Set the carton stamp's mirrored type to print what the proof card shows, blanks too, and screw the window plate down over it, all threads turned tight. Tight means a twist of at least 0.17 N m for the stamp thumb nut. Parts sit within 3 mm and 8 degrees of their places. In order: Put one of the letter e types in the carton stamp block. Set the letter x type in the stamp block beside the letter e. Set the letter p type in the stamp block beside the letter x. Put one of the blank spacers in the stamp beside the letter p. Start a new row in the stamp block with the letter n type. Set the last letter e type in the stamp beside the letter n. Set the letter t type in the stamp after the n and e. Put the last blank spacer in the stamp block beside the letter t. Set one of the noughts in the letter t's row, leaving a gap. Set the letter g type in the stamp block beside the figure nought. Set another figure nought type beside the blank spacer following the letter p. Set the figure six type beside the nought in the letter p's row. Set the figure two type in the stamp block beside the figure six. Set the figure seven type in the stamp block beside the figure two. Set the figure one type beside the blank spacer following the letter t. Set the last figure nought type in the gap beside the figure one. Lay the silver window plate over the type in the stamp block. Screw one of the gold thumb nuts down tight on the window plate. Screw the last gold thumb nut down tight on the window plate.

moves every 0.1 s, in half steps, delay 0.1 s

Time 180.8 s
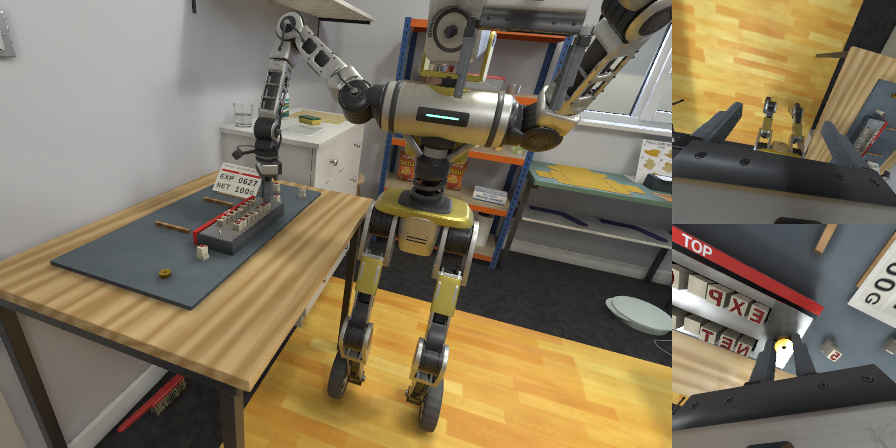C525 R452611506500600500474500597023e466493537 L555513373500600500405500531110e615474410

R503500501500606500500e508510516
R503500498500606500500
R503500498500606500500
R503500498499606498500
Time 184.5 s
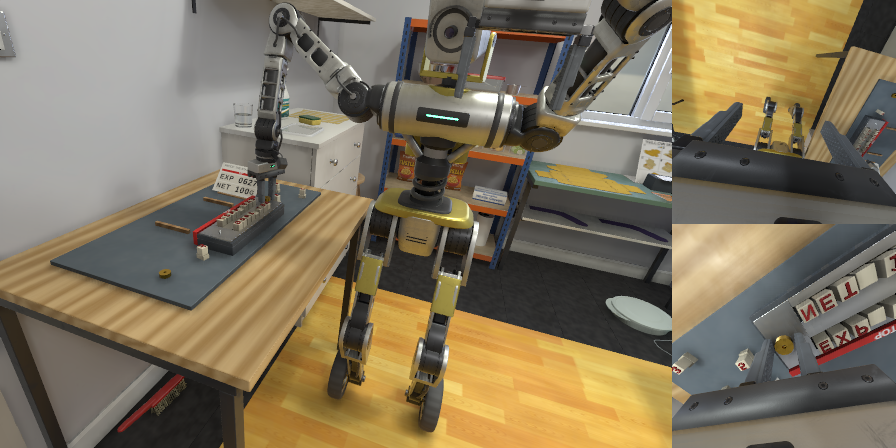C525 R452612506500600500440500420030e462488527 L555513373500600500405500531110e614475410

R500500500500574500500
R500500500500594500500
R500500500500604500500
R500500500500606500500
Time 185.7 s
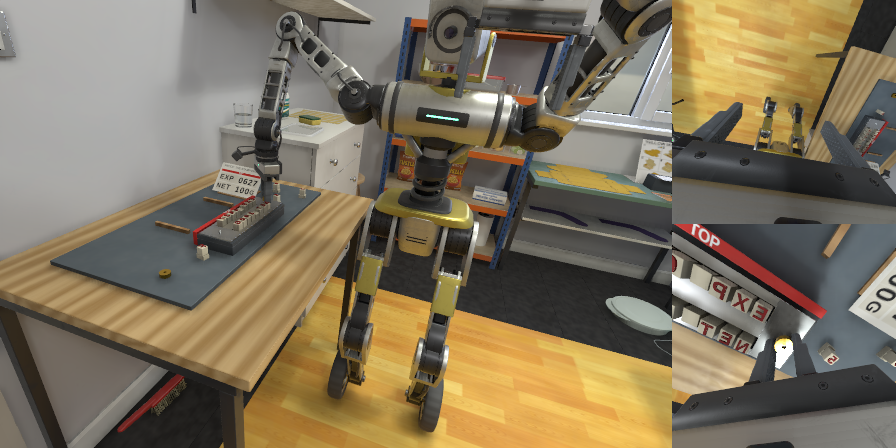C525 R452612506500600500456500590023e466493536 L555513373500600500405500531110e614475411

R502498499500606500500e509510521
R502498499498606501500
R502498499498606501500
R502498499500606500500
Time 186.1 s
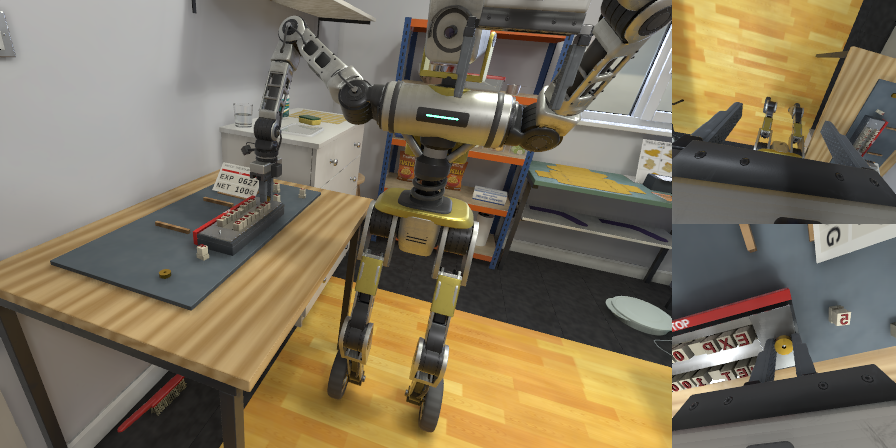C525 R452612506500600500543500590023e468495540 L555513373500600500405500531110e614474410

R502500499499606498500
R502498499499602498500
R502498499500584500500
R502498499500556500510
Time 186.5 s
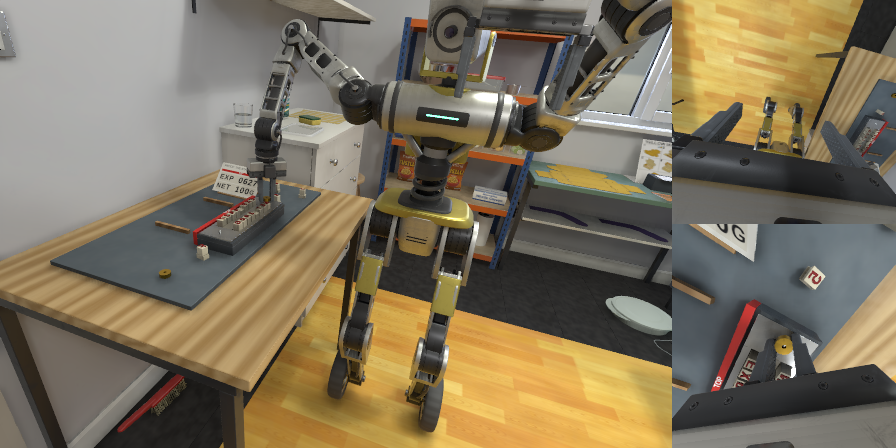C525 R452612506500600500591500541023e469497542 L555513373500600500405500531110e615474410

R502498499500510500507e504504507
R502500499500466500500
R500500500500428500500
R498500501500404500500
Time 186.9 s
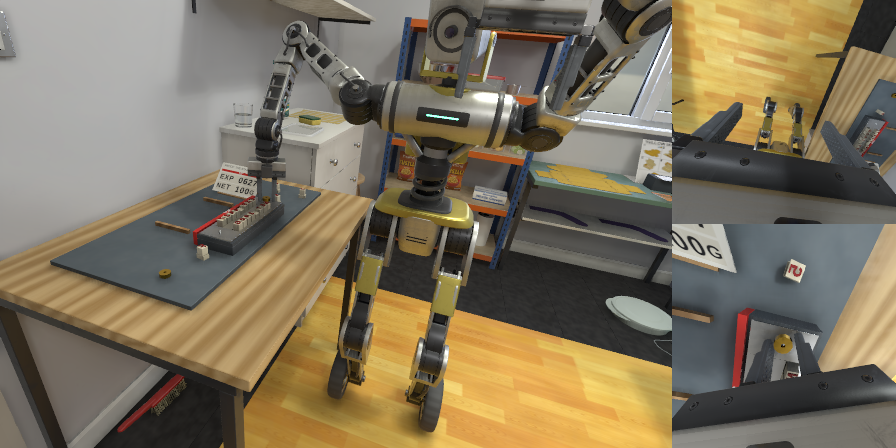C525 R452611506500600500598500521030e469497543 L555513373500600500405500531110e615474410

R500500500500394500500
R500500500500392500500e494492487
R500500500500394500500
R500500500500394500500
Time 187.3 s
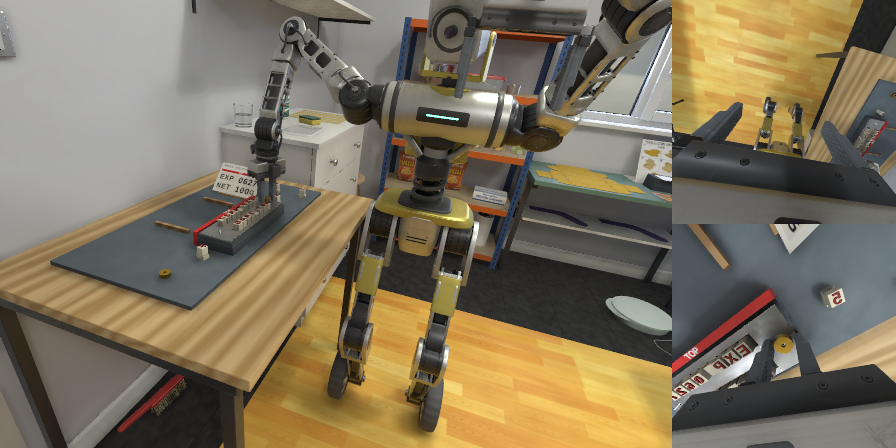C525 R452611506500600500555500583030e468495540 L555513373500600500405500531110e615474410

R500500500500394500500
R500500500500394500500e495494489
R500500500500394500500
R500500500500394500500
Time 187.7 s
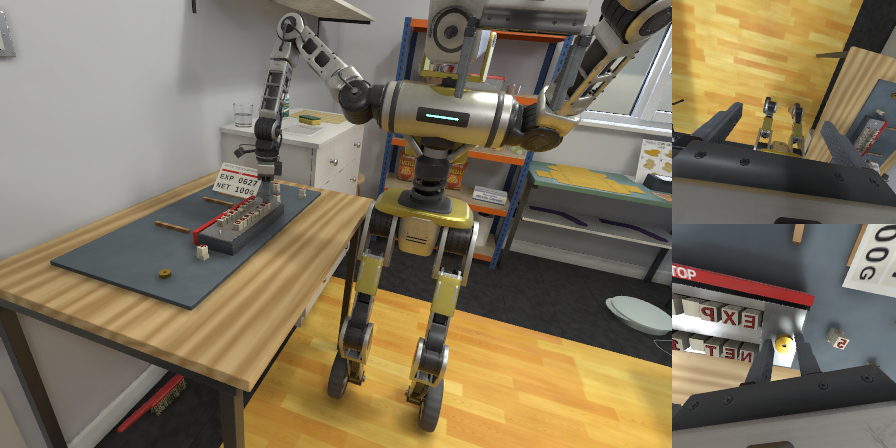C525 R452611506500600500479500598030e466493537 L555513373500600500405500531110e615474410

R500500500500394500500
R500500500500392500500
R500500500500392500500e495494489
R500500500500394500500
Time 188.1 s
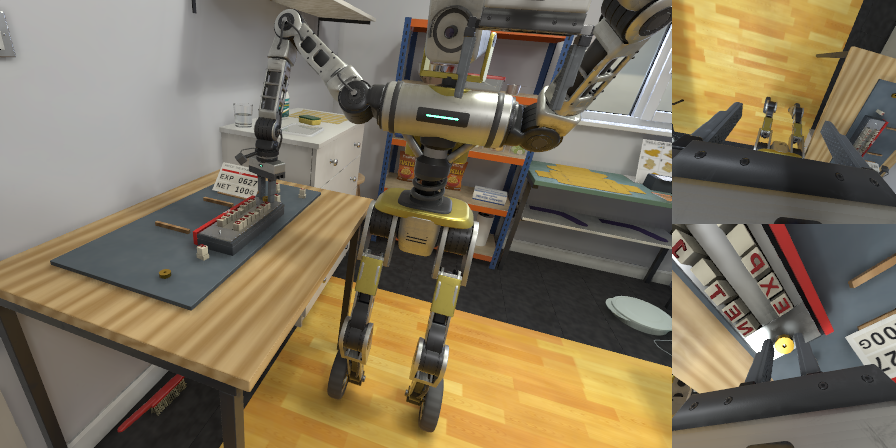C525 R452611506500600500414500552030e465491533 L555513373500600500405500531110e614474410

R499500498500394500500
R500500500500394500500
R500500500500394500500e496494486
R500500500500394500500
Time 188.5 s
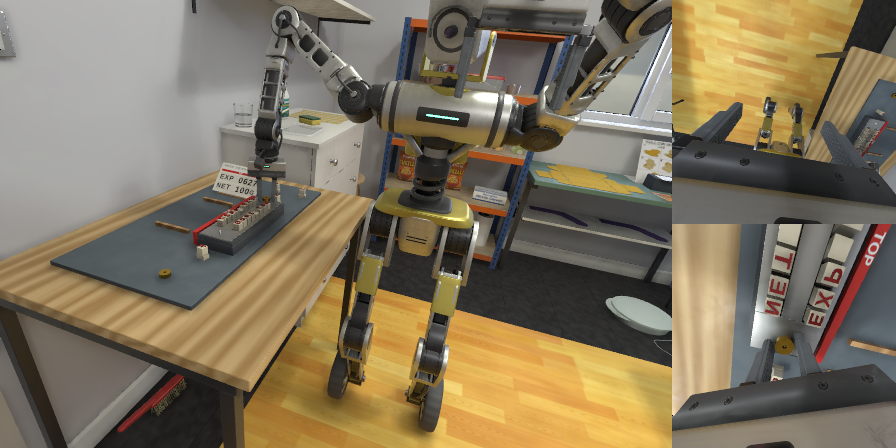C525 R452612506500600500403500474030e463489530 L555513373500600500405500531110e615474410

R500500500500394500500
R500500500500394500500
R500500500500394500500e494496484
R500500500500394500500
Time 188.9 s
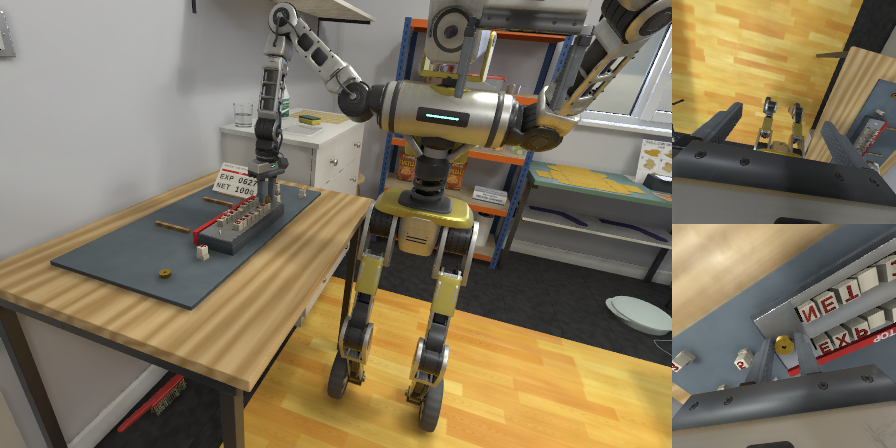C525 R452611506500600500452500412030e462488526 L555513373500600500405500531110e615474410

R500500500500394500500
R500500500502392499500e494496480
R500500500500392500500
R499500503500398500500
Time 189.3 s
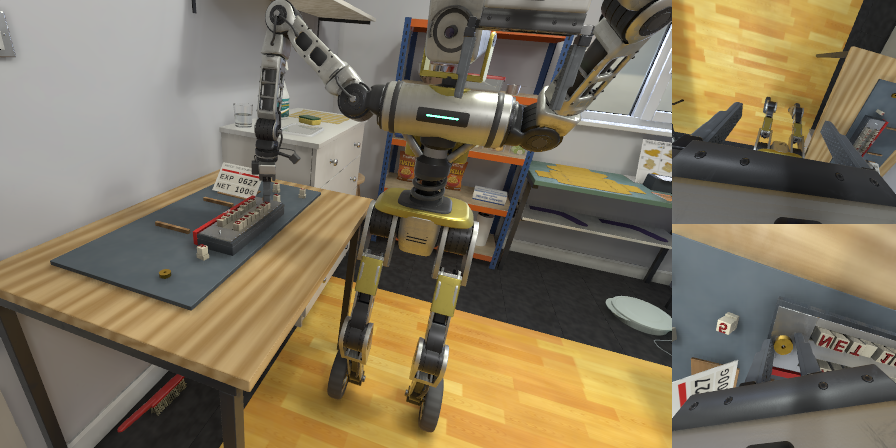C525 R452611506500600500520500402030e461487522 L555513373500600500405500531110e615475410

R500500500500416500500
R499500498500440500500
R500500500500468500500
hold
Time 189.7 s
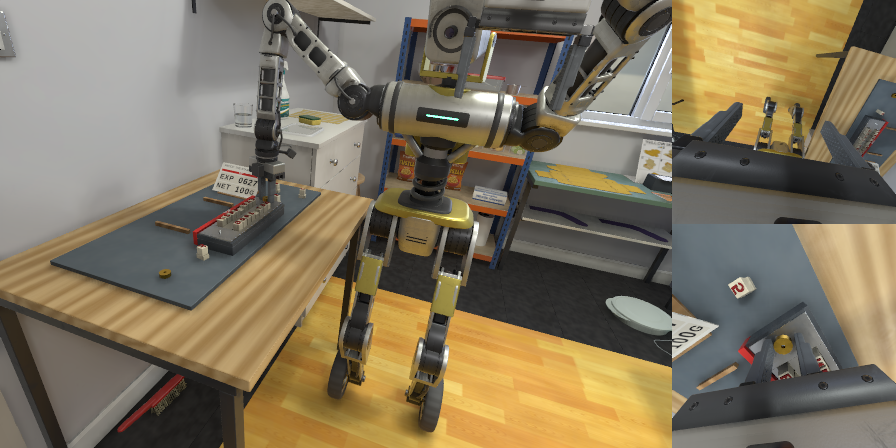C525 R452612506500600500578500438030e460486518 L555513373500600500405500531110e614475410

hold
R500500500500546500486
R500500500500590500500
R500500500500606500500
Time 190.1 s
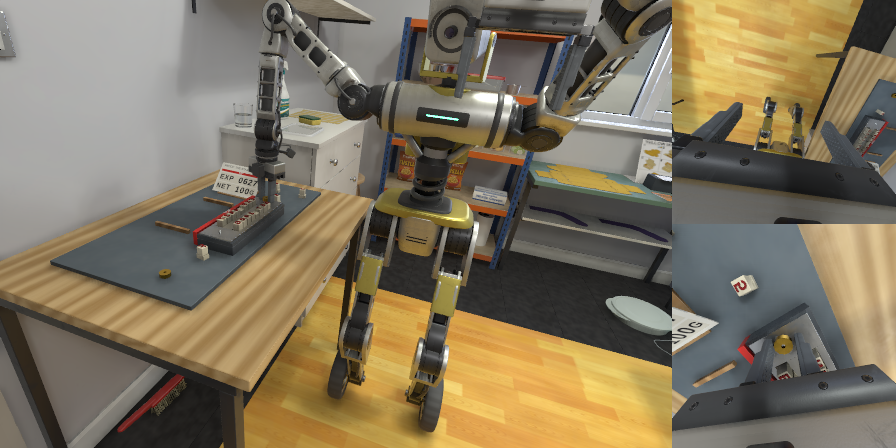C525 R452611506500600500575500434029e460486518 L555513373500600500405500531110e614475410

R502500499500606500500
R502500499500606500500
R500500500500608500500
R500500500500608500504e508508526
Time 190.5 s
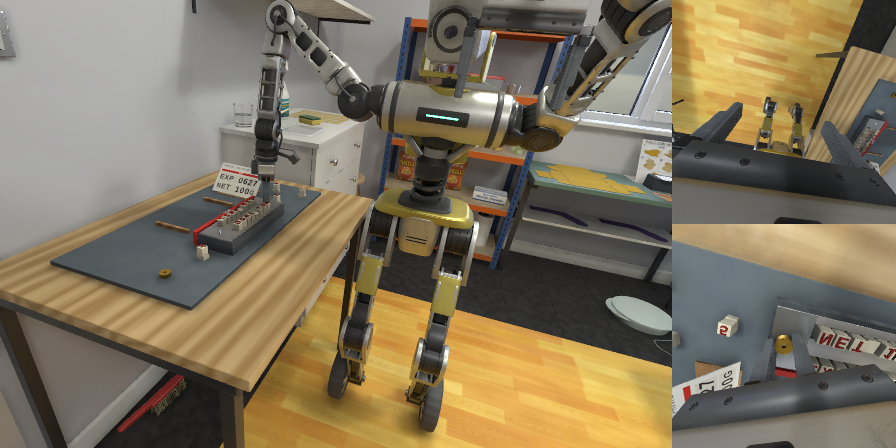C525 R452612506500600500505500400023e461487523 L555513373500600500405500531110e614475410

R500500500500608500500
R500500500500608500500
R500500500500606500500
R500500500500606500500
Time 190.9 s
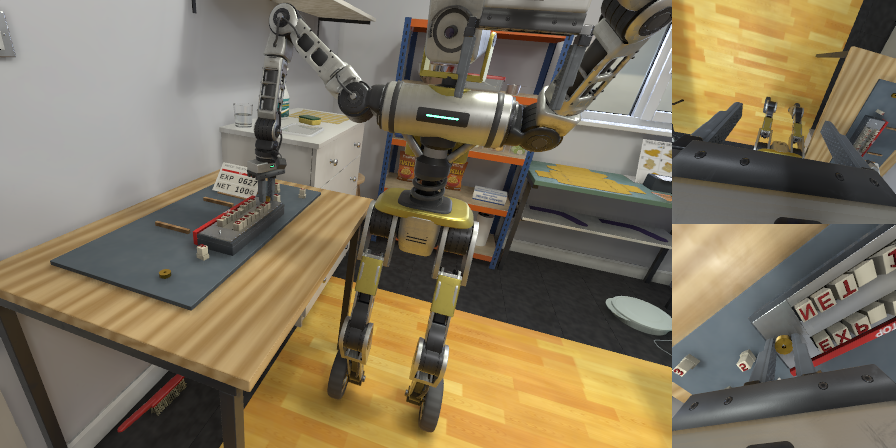C525 R452612506500600500430500428023e463489528 L555513373500600500405500531110e614474410

R500500500500608500500
R500500500500608500500e509508521
R500500500500606500500
R500500500500606500500
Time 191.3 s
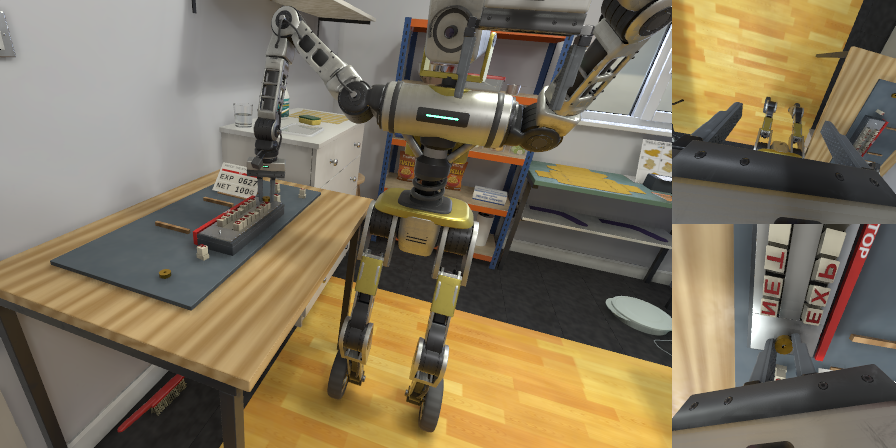C525 R452612506500600500400500501023e464490531 L555513373500600500405500531110e615475410

R502500499500608500500e507508517
R502500499500608500500
R502500499500606500500
R502500499500606500500
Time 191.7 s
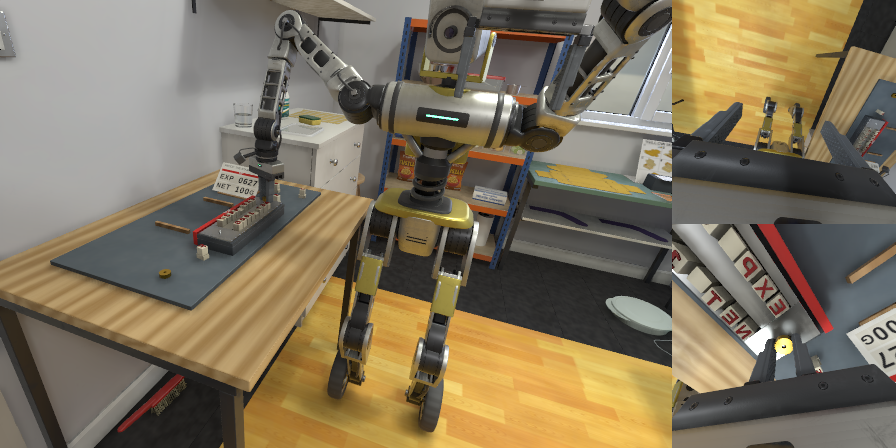C525 R452612506500600500432500573023e465492535 L555513373500600500405500531110e614475411

R502500499500608500500e508510519
R502500499500608500500
R502500499500606500500
R502498499500606500500
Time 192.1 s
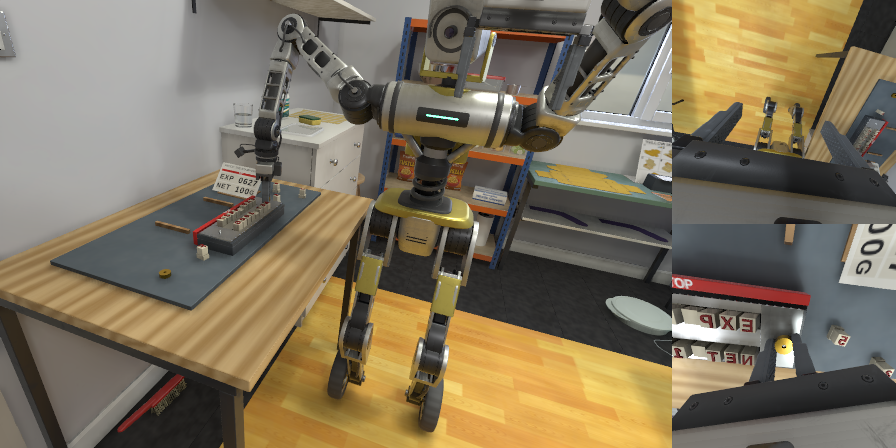C525 R452612506500600500506500600023e467494538 L555513373500600500405500531110e614474410

R502498499500600500500
R502498499500562500500
R502498499500522500500
hold
